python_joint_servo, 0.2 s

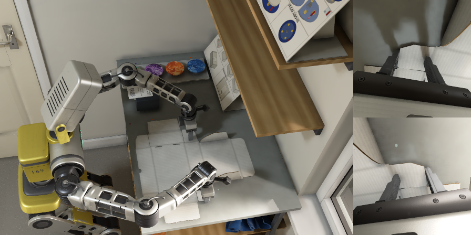R joints 98 36 -104 68 -80 78 -146, 572 -237 815, 7 6 -100, -4 -100 -6, 56. L joints 99 11 -111 55 -71 75 -143, 587 82 815, 7 -6 -100, -5 -100 5, 56. Torso joints 273. Base. Camera 196 -1030 2433, 17 59 -79, 97 -23 4
right.servo_j([1.703, 0.625, -1.824, 1.195, -1.396, 1.355, -2.551])
right.gripper.move(0.056)
left.servo_j([1.736, 0.198, -1.945, 0.957, -1.236, 1.305, -2.492])
left.gripper.move(0.056)
torso.move(0.273)
base.move(0.000, 0.000, 0.000)

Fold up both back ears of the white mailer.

right.servo_j([1.700, 0.613, -1.822, 1.193, -1.396, 1.352, -2.542])
left.servo_j([1.760, 0.168, -1.925, 0.937, -1.221, 1.339, -2.479])
